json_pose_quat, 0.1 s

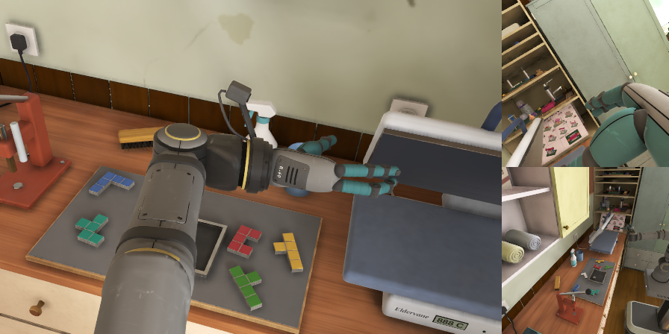R 437 -150 1302, 71 -69 -15, -68 -72 11, 81, tips 13 -10 103, 18 89 104, 3 90 105. Base. Camera -57 -70 1656, 78 8 -62, 17 -98 8
{"arm": {"position": [0.437, -0.150, 1.302], "rotation": [0.278, 0.718, -0.247, 0.588], "gripper": 0.081, "thumb": [0.013, -0.010, 0.103], "index": [0.018, 0.089, 0.104], "middle": [0.003, 0.090, 0.105]}, "base": [0.000, 0.000, 0.000]}

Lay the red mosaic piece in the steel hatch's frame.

{"arm": {"position": [0.438, -0.148, 1.302], "rotation": [0.280, 0.718, -0.246, 0.588]}, "base": [0.019, 0.034, -0.015]}
